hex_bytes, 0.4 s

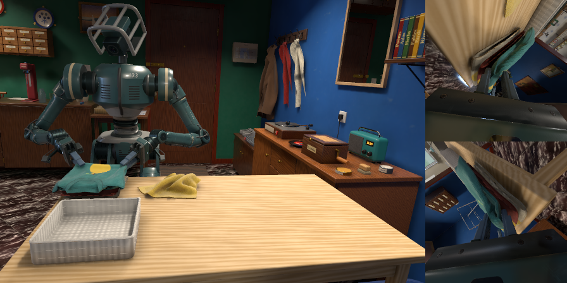R -479 366 1010, 72 39 -57, -8 86 50, 24. L -328 366 1040, -49 42 -76, 10 -84 -53, 24. Base. Camera 1229, 1 23 97, 100 -5 0

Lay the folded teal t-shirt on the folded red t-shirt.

87E7FC6547377EF89DC468777F66528BF80376CC7D800800800
